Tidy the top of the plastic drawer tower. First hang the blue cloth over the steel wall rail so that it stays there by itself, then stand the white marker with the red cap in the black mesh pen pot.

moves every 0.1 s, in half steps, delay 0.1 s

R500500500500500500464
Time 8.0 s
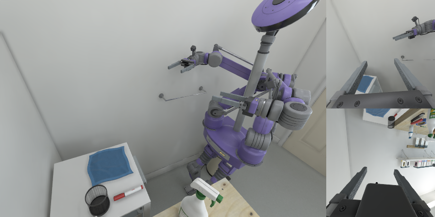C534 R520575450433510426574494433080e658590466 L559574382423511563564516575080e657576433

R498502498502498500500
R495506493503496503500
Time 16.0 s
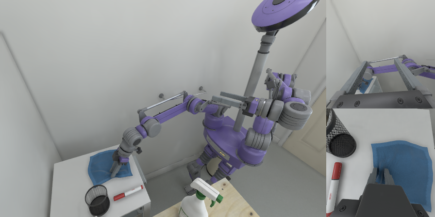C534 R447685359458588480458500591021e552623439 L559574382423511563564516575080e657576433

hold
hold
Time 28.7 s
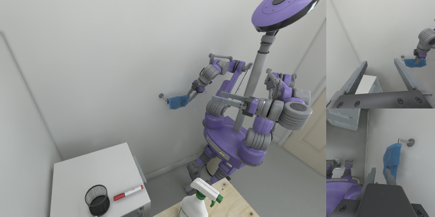C534 R551633472467590530459458581028e644589526 L559574382423511563564516575080e657576433

hold
hold
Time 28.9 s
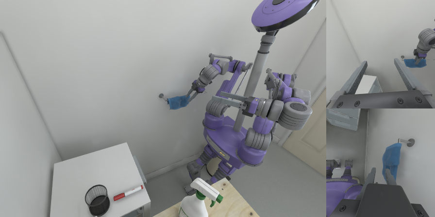C534 R551633472467590530459458581028e644589526 L559574382423511563564516575080e657576433

hold
hold
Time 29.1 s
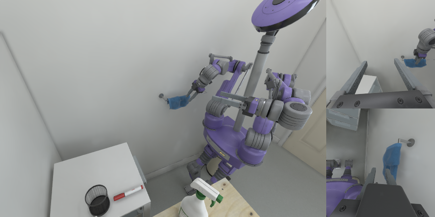C534 R551633472467590530459458581028e644589526 L559574382423511563564516575080e657576433

hold
hold
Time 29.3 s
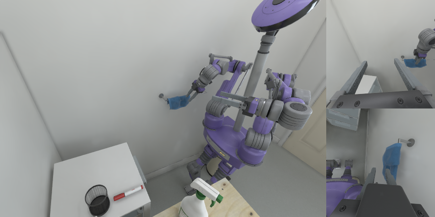C534 R551633472467590530459458581028e644589526 L559574382423511563564516575080e657576433

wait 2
R498500498500500500516
R494502490
R489504477498500500500
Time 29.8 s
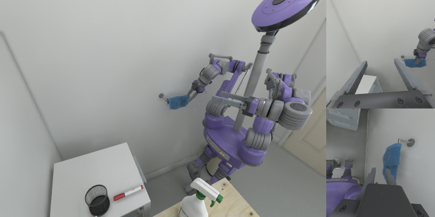C534 R551633472467590530459458581028e644588526 L559574382423511563564516575080e657576433

R477508456494498501500
R467514435491498502500
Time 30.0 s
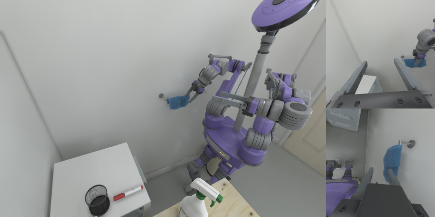C534 R549633469467590529458459581044e641586524 L559574382423511563564516575080e657576433

R459516419489498502500
R453518409489498502500
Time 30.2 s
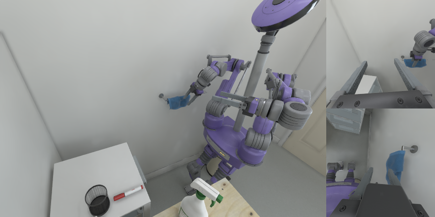C534 R545635461466591526458461582044e635582520 L559574382423511563564516575080e657576433

R451518407489498502500
R451518407489498502500
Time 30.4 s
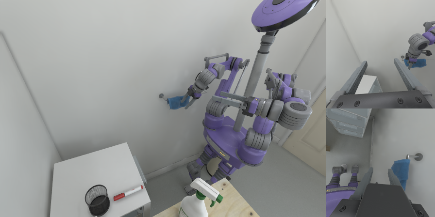C534 R540637451465591522458464583044e628578514 L559574382423511563564516575080e657576433

R453518408487498501500
R453518408487498501500
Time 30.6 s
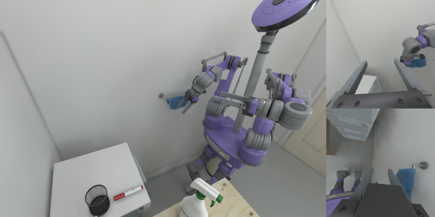C534 R535639441465592518458467584044e622576508 L559574382423511563564516575080e657576433

R451516407487498501500
R451516407487498501500
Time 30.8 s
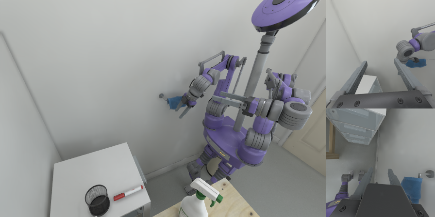C534 R531641433465592515457470585044e618575504 L559574382423511563564516575080e657576433

R453518406487498501500
R453518408489498502500
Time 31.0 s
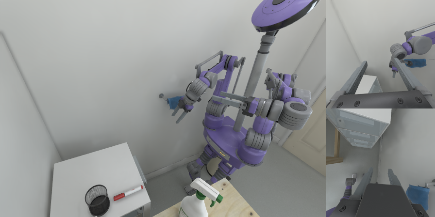C534 R524643420464593510457474587044e609573493 L559574382423511563564516575080e657576433

R451518407489498504500
R451516407487498503500
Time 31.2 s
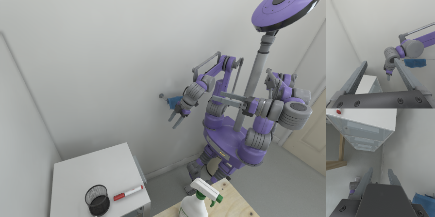C534 R519645410463593506457477587044e603574486 L559574382423511563564516575080e657576433

R453516408487498501500
R453518408487498501500
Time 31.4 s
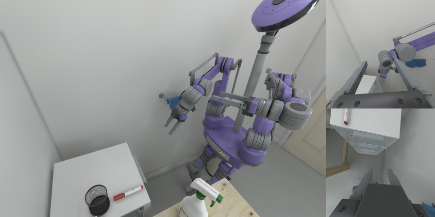C534 R514647400463593502456481588044e598575479 L559574382423511563564516575080e657576433

R451518407489498502500
R451518407489498502500
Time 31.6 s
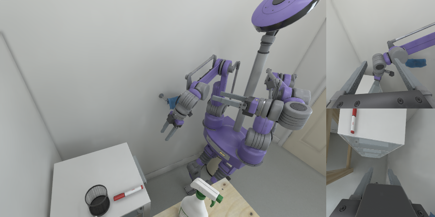C534 R508649389462593497456484588044e592578471 L559574382423511563564516575080e657576433

R453516408487498501500
R453516408487498503500
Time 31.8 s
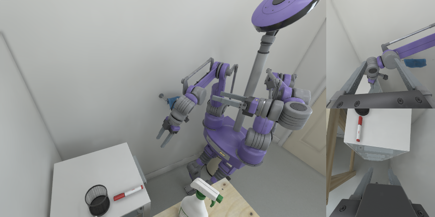C534 R504650382462592495455487589044e590579468 L559574382423511563564516575080e657576433

R453516408487498503500
R453518408487498501500
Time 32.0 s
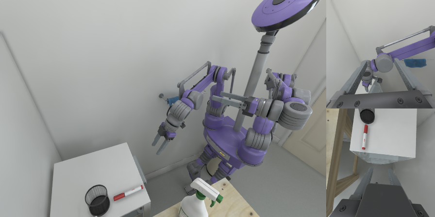C534 R499652371461592490455490589044e585583461 L559574382423511563564516575080e657576433

R452524411489498502500
R453532416489498502500
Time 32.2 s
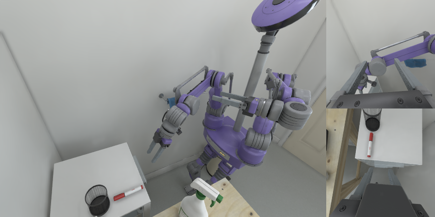C534 R493655359461591485454495589044e577591450 L559574382423511563564516575080e657576433

R461546428491498502500
R468562444493498503500
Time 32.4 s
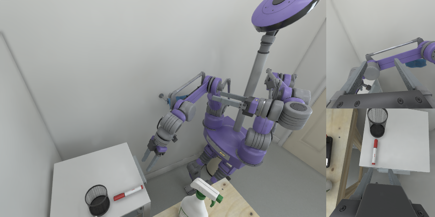C534 R489658352461590483454497589044e575595446 L559574382423511563564516575080e657576433

R476570462
R482570478496500501500
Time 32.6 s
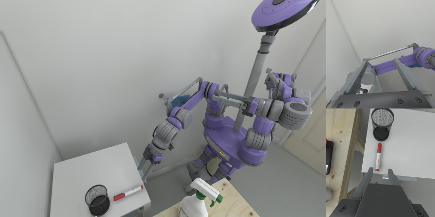C534 R484666344460589480453499588044e571603440 L559574382423511563564516575080e657576433

R490554490
R496534499
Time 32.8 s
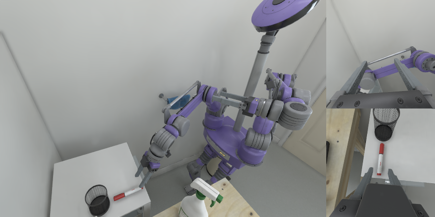C534 R483674342460589479453500589044e570605438 L559574382423511563564516575080e657576433

R500516502
hold
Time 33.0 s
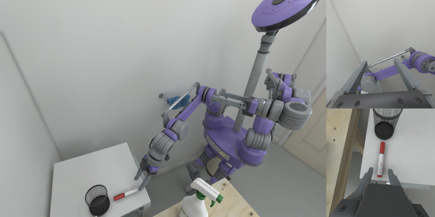C534 R482677342460589479453500589044e569605438 L559574382423511563564516575080e657576433

R500500500
hold
R500502500
R500508500
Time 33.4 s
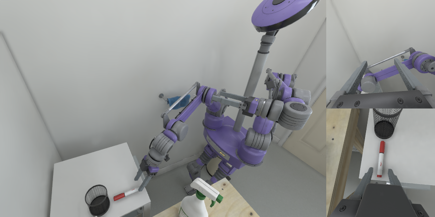C534 R482677342460589479453500589044e569605438 L559574382423511563564516575080e657576433

R500516498
R500526498500502500500
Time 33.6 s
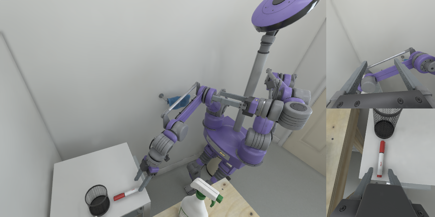C534 R482678342460589479453500588044e569606438 L559574382423511563564516575080e657576433

R500530498
R500526500500502500500
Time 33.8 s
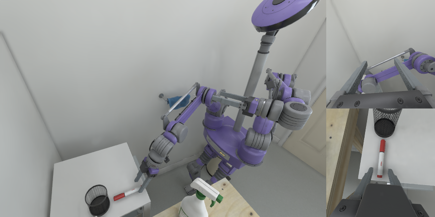C534 R483681342459589479454500589044e569607437 L559574382423511563564516575080e657576433

R500520500
R500512500
